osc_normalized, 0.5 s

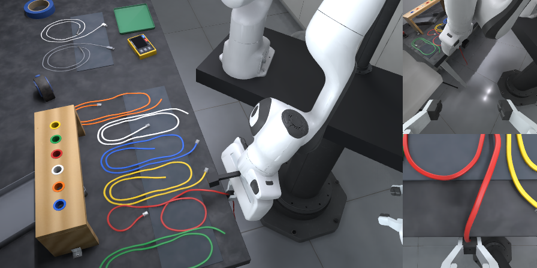R 550 -137 767, 33 -29 -90, -66 -75 0, 0. L 479 186 934, 4 -81 -59, -98 9 -19, 80. Camera 959 20 1579, -52 -32 -79, -53 85 1

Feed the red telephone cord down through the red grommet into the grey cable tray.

[0.000, 0.000, 0.034, -0.002, 0.000, 0.017, 1.00, 0.000, 0.000, 0.000, 0.000, 0.000, 0.000, -1.00]
